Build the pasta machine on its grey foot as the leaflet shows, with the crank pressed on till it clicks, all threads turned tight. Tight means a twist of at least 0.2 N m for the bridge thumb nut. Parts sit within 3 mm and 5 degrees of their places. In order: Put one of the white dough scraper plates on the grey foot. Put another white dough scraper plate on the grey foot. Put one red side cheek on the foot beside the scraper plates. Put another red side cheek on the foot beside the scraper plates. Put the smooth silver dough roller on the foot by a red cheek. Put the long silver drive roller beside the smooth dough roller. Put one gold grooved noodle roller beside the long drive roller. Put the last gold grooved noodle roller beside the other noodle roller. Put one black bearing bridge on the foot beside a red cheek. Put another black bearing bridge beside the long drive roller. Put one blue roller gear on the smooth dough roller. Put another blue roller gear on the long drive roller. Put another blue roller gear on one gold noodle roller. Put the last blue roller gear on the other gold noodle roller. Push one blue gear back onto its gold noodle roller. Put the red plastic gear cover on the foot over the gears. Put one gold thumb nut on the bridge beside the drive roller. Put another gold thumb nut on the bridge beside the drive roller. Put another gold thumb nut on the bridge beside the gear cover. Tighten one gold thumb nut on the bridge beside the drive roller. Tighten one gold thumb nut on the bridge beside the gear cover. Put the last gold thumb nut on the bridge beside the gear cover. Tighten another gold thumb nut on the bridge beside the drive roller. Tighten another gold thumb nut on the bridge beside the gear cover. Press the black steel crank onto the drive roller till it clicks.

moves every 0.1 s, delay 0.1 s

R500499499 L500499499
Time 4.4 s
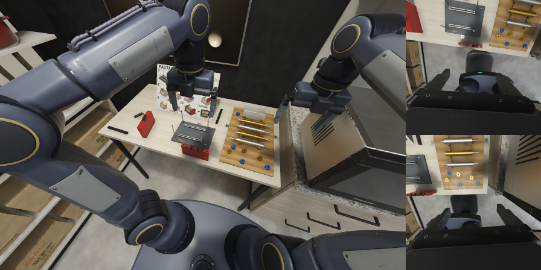C551 R576579325500600500597500474110e586535249 L494574334500600500597500474110e439533281 E515551

R499497499 L500497499
R499491499e500491500 L499491499e500491500
R499483499e500482500 L499483499e499482500
R500476499e500477500 L499476498e500477500
R500472499e500478501 L500472499e501477501
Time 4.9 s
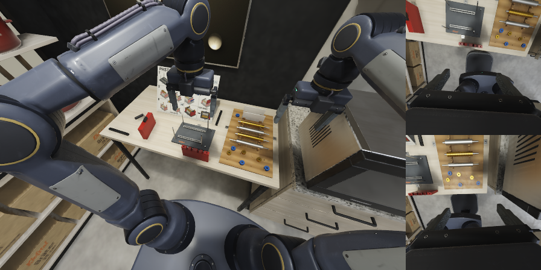C551 R576579325500600500597500474110e586536249 L494573334500600500597500474110e439534282 E515551

R500473499e500478501 L500474499e501478501
R499476499e500479500 L499477499e501479500
R499479499e500479500 L499479499e500479499
R499480498e500479500 L500479499e500479500
R500483498e500479499 L500482499e499479500
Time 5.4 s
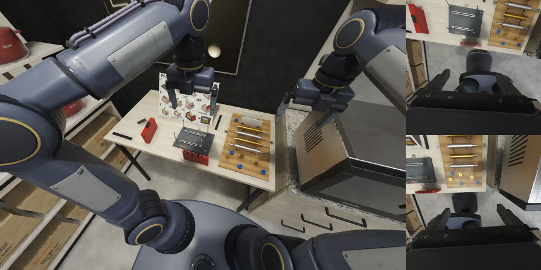C551 R576578325500600500597500474110e586535249 L494572334500600500597500474110e440533282 E515551

R500490499e500484499 L500490499e499484499
hold
hold
hold
hold
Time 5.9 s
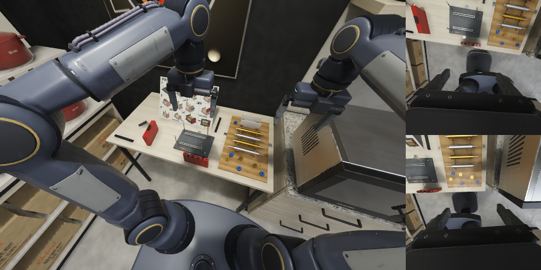C551 R576580325500600500597500474110e586535249 L495574334500600500597500474110e439533281 E515551

L499499498
B502503501
B508510502
B516520504
B524530506
B531538509
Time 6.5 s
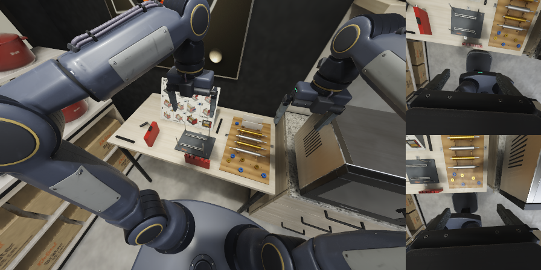C551 R576579326500600500597500474110e585535250 L494573334499600500597501474110e438533283 E515551

B535544510
B538548511
B541551511
B541551511
B539549511
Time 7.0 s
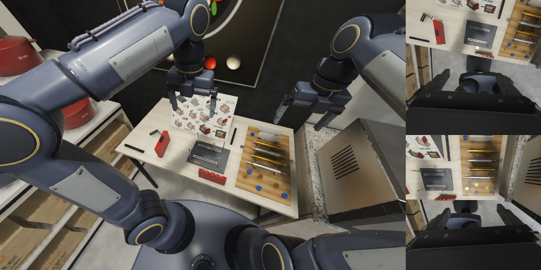C551 R576579326500600500597500474110e583535252 L494574334500600500597500474110e437533284 E515551

B536545510
B531538508
B524530506
B516520505
B508510503
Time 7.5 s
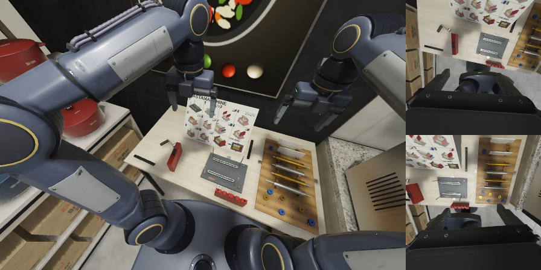C551 R576579325500600500597500474110e586535249 L494574334500600500597500474110e439533281 E515551

hold
hold
hold
hold
hold
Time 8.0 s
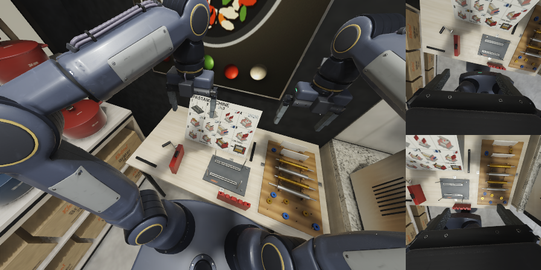C551 R576579325500600500597500474110e586535249 L494574334500600500597500474110e439533282 E515551

hold
hold
E496501
E477504
E451509
E431513
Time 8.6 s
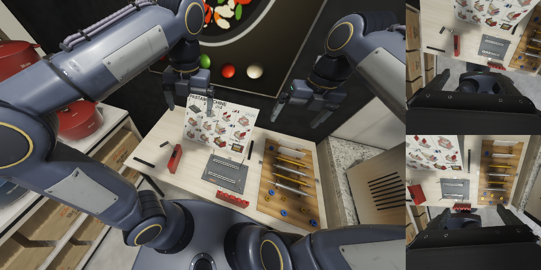C552 R569579331500600500598500482110e584535256 L487573333500600500598500482110e436532277 E510552

E431513
E453509
hold
hold
hold
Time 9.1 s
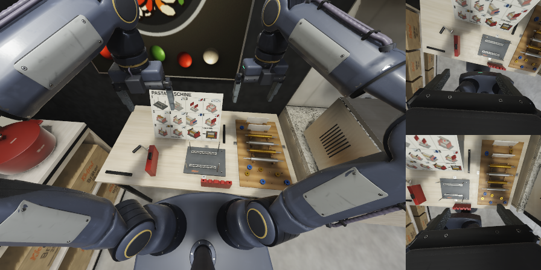C554 R544578345500600500600500505110e577534275 L464573328500600500600500505110e428532260 E497555

hold
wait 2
R506509504500495500460 L492511498500496500460
R512520510500490500460 L482523496500491500460
R517530516500486500460 L474533495500487500460
R520535519500483500500 L469539494500484500460
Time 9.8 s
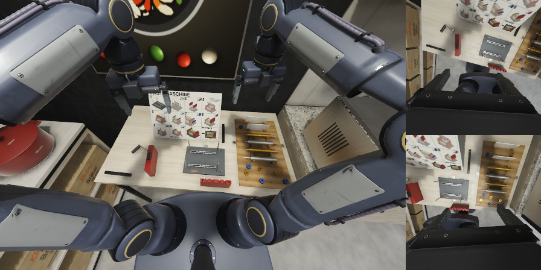C554 R546584348500600500599500516110e577534277 L458579327500600500599500515096e424532256 E497555

R523538520501481500460 L467543494500483500460
R524539520501481500460 L466544493500483500462
R524539520501481500460 L467544493500483500500
R523539521500481500460 L467543493501483500500
R523538521500481500465 L467542494501483500500
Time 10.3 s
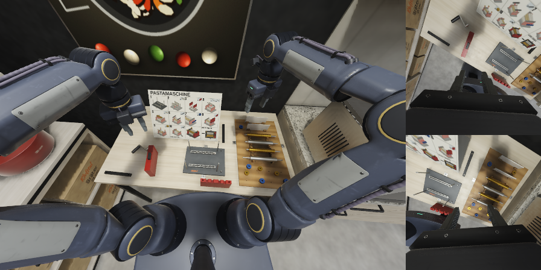C554 R559605359500600500588500548052e579538286 L441603324500600499590500544036e420534249 E497555

R523538520501481500500 L467542494500483500500
R523539520501481500500 L467544494500483501500
R522538520501481500500 L468543494500483501500
R523538521501481500500 L467542494500483500500
R523537520501481500500 L467542494501484500500
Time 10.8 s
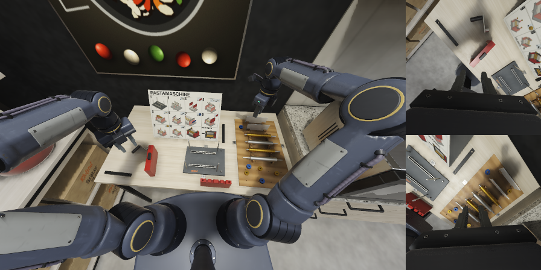C554 R571626371499600499565501576024e583545298 L423626321500600499571500570036e422533252 E497555

R523538520501481500500 L467543494501483501500
R522538520501481500500 L467542493500483501500
R523539521500481499500 L467543494500483500500
R523538521500482499500 L467543494501484500500
R523538521501481500500 L466543494501483501500
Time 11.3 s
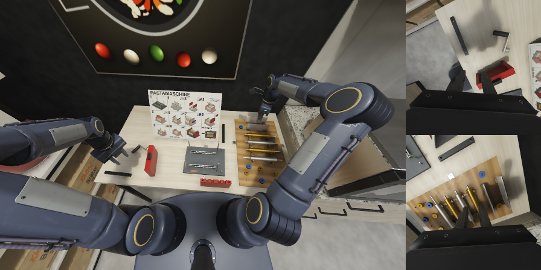C554 R583647382500600499535501594024e589559312 L406650318501600499546500589036e422535269 E497555

R522537519501482500500 L466543494500483501500
R518531516501485500500 L467542494500483500500
R513523512501488500500 L468541494501484500500
R508512506 L472535495501486501500
L480526496500490501500
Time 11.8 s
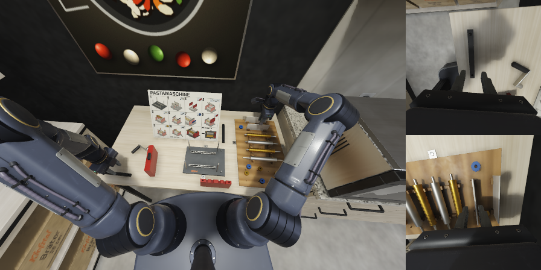C554 R593664391499600500508500600024e593572320 L388673315500600500517500598036e413546288 E497555

L490513497500494500500
L496504498
hold
hold
hold
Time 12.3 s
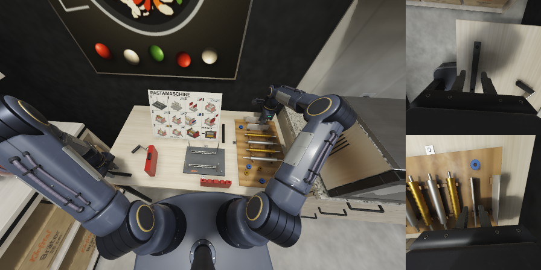C554 R593664391500600500508500600024e593572320 L384678315500600500510500600036e410549291 E497555

hold
R499498498
L501499498
hold
L500499499
hold
R500501499
R500507500500499500500
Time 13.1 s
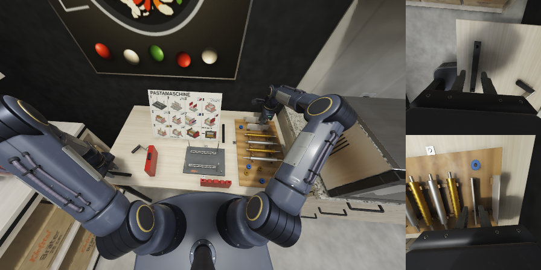C554 R593664391500600500508500600024e593571320 L384678315500600500510500599036e410549291 E497555

R500514500
R500516500
R500515499
R500513499
R500513499
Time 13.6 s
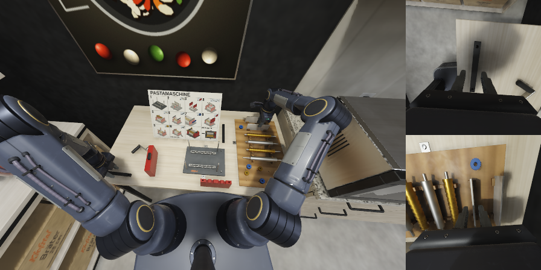C554 R593671391500600500507500600024e593575322 L384678315500600500510500599036e410549291 E497555

R500513499
R500512499
R500507499
R500502499500500500476
hold
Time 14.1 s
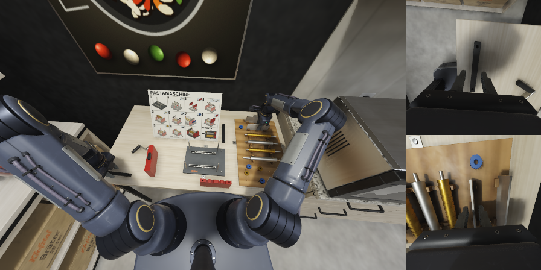C554 R593677391500600500507500600024e593578323 L384678315500600500510500599036e410549291 E497555

hold
hold
hold
hold
hold
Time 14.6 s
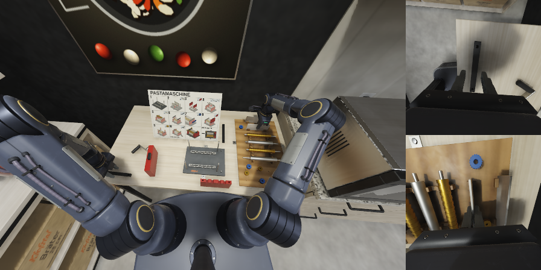C554 R593677391500600500508500600003e593578323 L384678315500600500510500599036e410549291 E497555

hold
R500497499
R500485498
R498472497
R487465489501500500500e499476486
R474465482502500500500
R464472475503500500500
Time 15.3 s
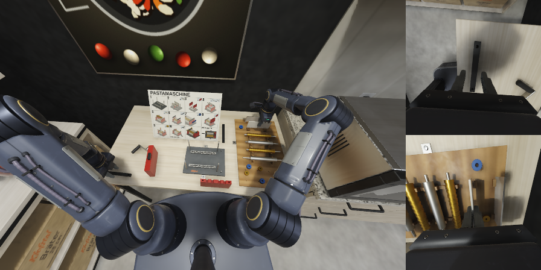C554 R589666388500600501508499600003e592568317 L384678315500600500510500599036e410549291 E497555

R458479471503500501500
R456483468503500501500
R456483468503500501500
R457484469502500501500
R456484469502500501500
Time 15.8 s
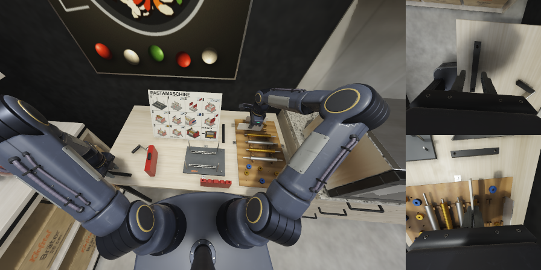C554 R567655373499600507508493599003e586552306 L384678315500600499510500599036e410549291 E497555

R457484469503500500500
R457484469503500500500
R456484468503500501500
R456484468503500501500
R457484469503500501500
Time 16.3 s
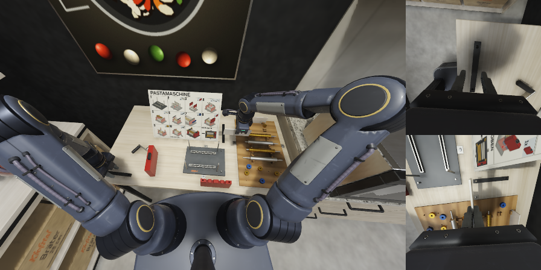C554 R543647357499599513508487599003e578542296 L384678315500600499510500599036e411549291 E497555

R457485470503500501500
R454492472503500501500
R453502477503500501500
R455516486504500501500
R458529494504500501500
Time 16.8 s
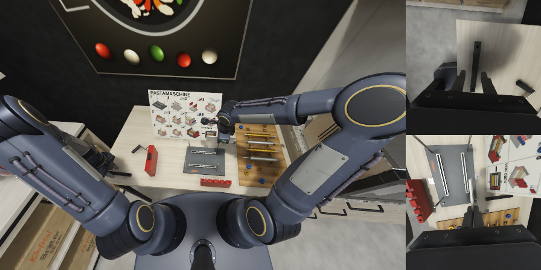C554 R519644344498598519508481598003e568539297 L384678315500600500510500599036e411549291 E497555

R464537501503500501500
R470540505503500501500e462518535
R481535505503500501500e469517527
R490530502
R497525500
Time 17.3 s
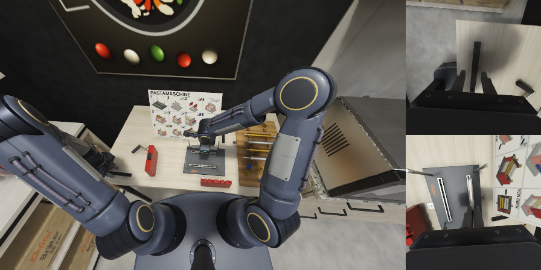C554 R503663344497597524508476597003e551547312 L385678315500600500510500599036e411549291 E497555

R500521500
R501512500
hold
hold
hold
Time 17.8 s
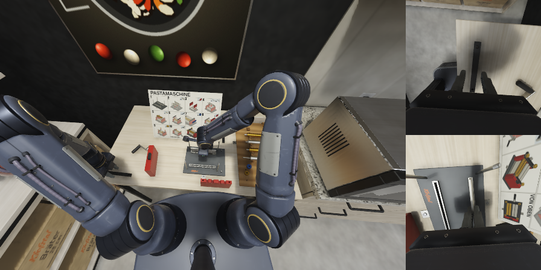C554 R503670345497597524509476597003e546549314 L385678315500600500510500599036e411549291 E497555

hold
hold
R502500499
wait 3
R501500500
R502502501
R502504500
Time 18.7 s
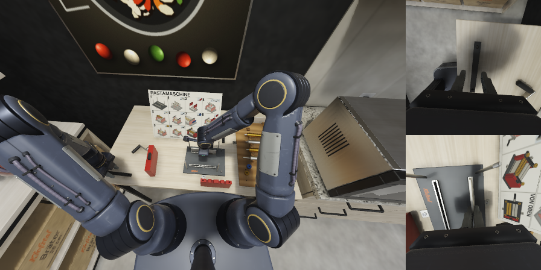C554 R503671345497597524509476597003e546549315 L385678315500600500510500599036e411549291 E497555

R501503499
R501502498
R501501497
R501501498498500500500
R502501500494500500500
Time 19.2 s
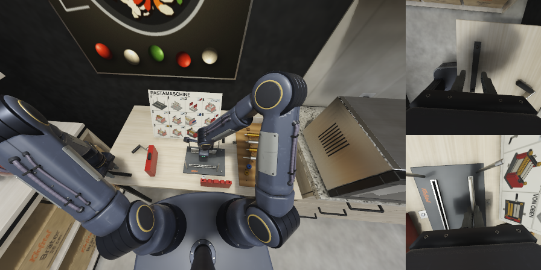C554 R503672345497597524508477597003e546550316 L385678315500600500510500599036e411549291 E497555

R502501501490500501500
R502501501489500502500
R502501501489500501500
R502501501490500500500
R502502501491500500500
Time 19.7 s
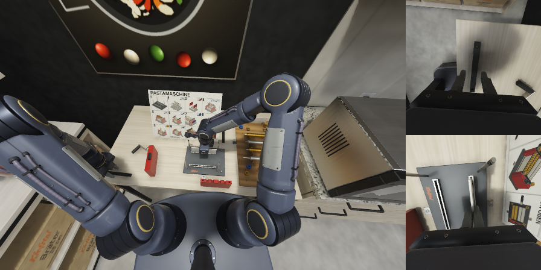C554 R503673346496600507508493599003e554556321 L385678315500600500510500599036e411549291 E497555

R501504500495500499500
R501505499498500497500
R500505499500500496500
R501504499500500497500
R501503499
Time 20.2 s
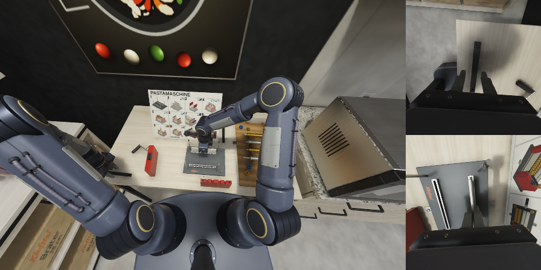C554 R503675347499600500508500600003e554560325 L385678315500600500510500599036e411549291 E497555

hold
hold
R501499499500500500511
hold
hold
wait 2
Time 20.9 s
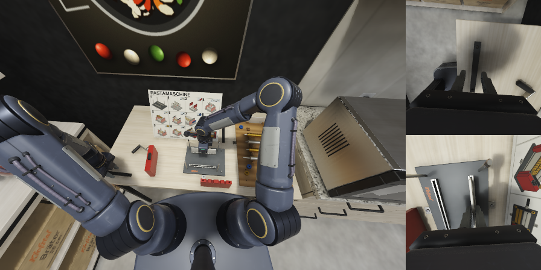C554 R503676346500600500508500600014e554560325 L385678315500600500510500599036e411549291 E497555

hold
hold
R501497499
R501487499
R502475500500500500510
R508465505
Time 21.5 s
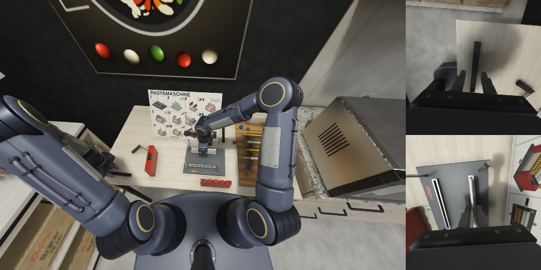C554 R503674346500600500508500600014e554559324 L385678315500600500510500599036e411549291 E497555

R516464512
R528476522
R536492529
R541500533
R541501534
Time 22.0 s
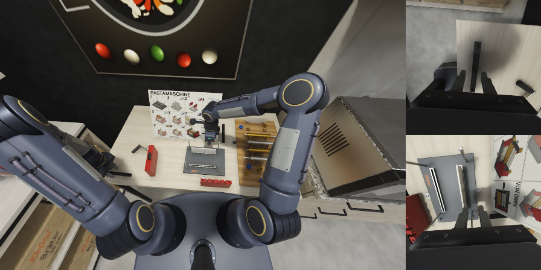C554 R516661357500600500508500600024e567556319 L385678315500600500510500599036e411549291 E497555

R540501532
R541501533
R541501533
R540501532
R542501532
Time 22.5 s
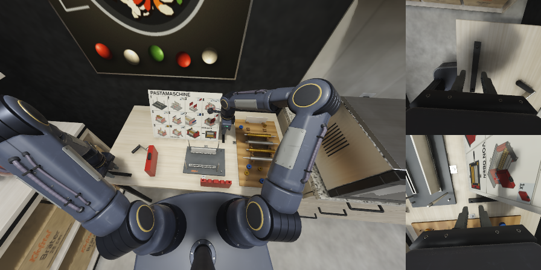C554 R537661375500600500508500600024e577562321 L384678315500600500510500599036e411549291 E497555

R542501531
R543501529
R544501527e515520507
R546501525
R547501523
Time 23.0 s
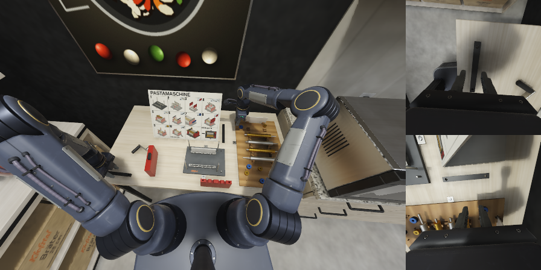C554 R560662391500600500508500600024e584571324 L384678315500600500510500599036e411549291 E497555

R547501521
R548502521
R546502520
R547501520
R539501516
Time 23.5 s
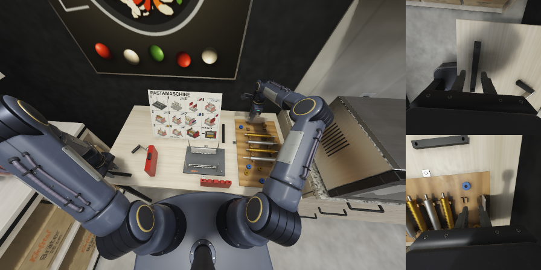C554 R584663403499600500508500600024e589583328 L384678315500600500510500599036e410549291 E497555

R529501512
R514500506
hold
R500499499
hold
R500500499
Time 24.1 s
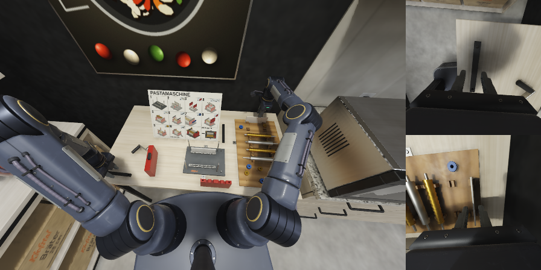C554 R595664407500600500508500600024e589589331 L384678315500600500510500599036e410549291 E497555

R499507499
R498514498
R499516498
R500514499
R500513499
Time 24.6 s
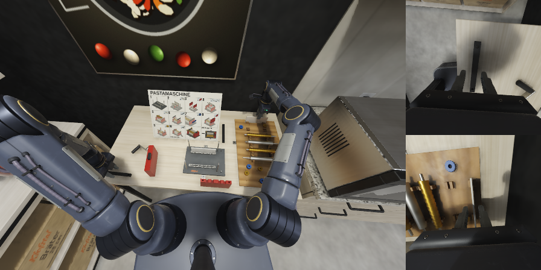C554 R594670407500600500508500600024e589591331 L384678315500600500510500599036e410549291 E497555

R500513498
R500513499500499500500
R500512499
R500508499
R500502499500500500476
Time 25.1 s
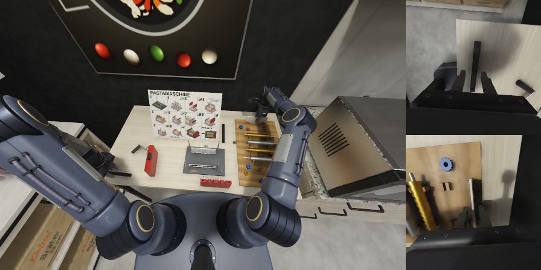C554 R594676407500600500507500600024e589594332 L384678315500600500510500599036e410549291 E497555

hold
hold
R500499498500501500500
hold
hold
